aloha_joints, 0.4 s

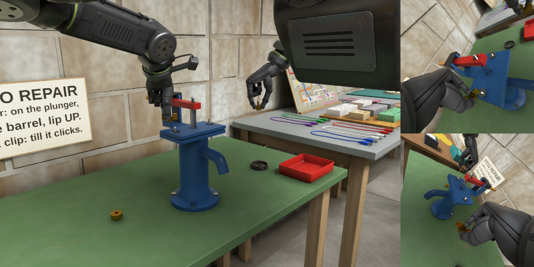R joints 91 60 -109 127 65 -40 23, 428 -131 257, -1 0 -100, 61 80 -1, 3, tips 13 28 104, 13 49 105, 6 38 52, -8 35 47, -18 35 42. L joints 88 55 -106 124 48 -51 54, 469 132 253, 0 1 -100, -87 50 1, 3, tips 13 -27 104, 14 -47 105, 5 -38 52, -9 -36 47, -18 -35 42. Torso joints 802. Base. Camera -193 462 414, 81 -52 -27, -55 -84 -2
[1.529, 0.963, -1.844, 2.166, 0.845, -0.890, 0.950, 0.03, 0.013, -0.027, 0.104, 0.014, -0.047, 0.105, 0.005, -0.038, 0.052, -0.009, -0.036, 0.047, -0.018, -0.035, 0.042, 1.586, 1.056, -1.904, 2.218, 1.138, -0.705, 0.403, 0.03, 0.013, 0.028, 0.104, 0.013, 0.049, 0.105, 0.006, 0.038, 0.052, -0.008, 0.035, 0.047, -0.018, 0.035, 0.042, 0.802, 0.000, 0.000, 0.000]

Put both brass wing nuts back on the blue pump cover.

[1.495, 0.905, -1.839, 2.137, 0.795, -0.898, 1.006, 0.00, 0.014, -0.041, 0.099, 0.016, -0.033, 0.099, 0.005, -0.038, 0.052, -0.009, -0.035, 0.047, -0.018, -0.034, 0.043, 1.520, 0.701, -1.808, 2.013, 1.004, -0.801, 0.708, 0.00, 0.014, 0.041, 0.100, 0.015, 0.036, 0.100, 0.006, 0.038, 0.052, -0.008, 0.034, 0.048, -0.018, 0.035, 0.042, 0.801, 0.000, 0.000, 0.000]
